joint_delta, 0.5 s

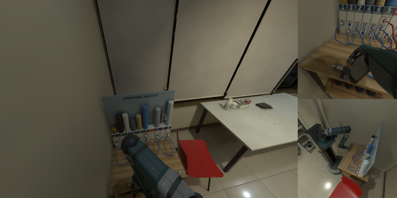R joints -34 80 132 -82 51, 337 228 826, 5 59 -81, 100 -8 0, 8, tips 18 30 107, 18 64 108, 7 43 74. Torso joints 802. Camera 28 156 1775, 83 -16 -54, -19 -98 0

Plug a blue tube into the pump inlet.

R489535457508501501t500500500i500500500m500501499
